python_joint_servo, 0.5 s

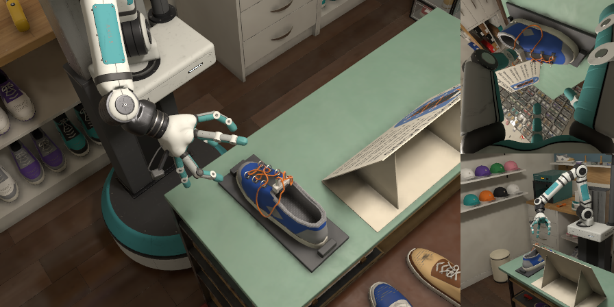R joints 31 1 127 -118 -58 -24, 526 -64 195, 54 54 -64, -71 71 1, 112, tips 0 -64 147, 113 -37 129, 38 52 147, -38 52 147, -113 -37 129. Torso joints 613. Base. Camera 1087 -420 1114, -48 33 -81, 66 75 -8
arm.servo_j([0.547, 0.009, 2.216, -2.067, -1.009, -0.416])
arm.gripper.move(0.112)
arm.move_thumb(0.000, -0.064, 0.147)
arm.move_index(0.113, -0.037, 0.129)
arm.move_middle(0.038, 0.052, 0.147)
arm.move_ring(-0.038, 0.052, 0.147)
arm.move_little(-0.113, -0.037, 0.129)
torso.move(0.613)
base.move(0.000, 0.000, 0.000)

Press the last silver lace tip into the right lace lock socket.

arm.servo_j([0.547, 0.010, 2.216, -2.066, -1.009, -0.417])
arm.gripper.move(0.153)
arm.move_thumb(0.000, -0.086, 0.146)
arm.move_index(0.112, -0.037, 0.129)
arm.move_middle(0.051, 0.069, 0.146)
arm.move_ring(-0.051, 0.069, 0.146)
arm.move_little(-0.114, -0.037, 0.128)
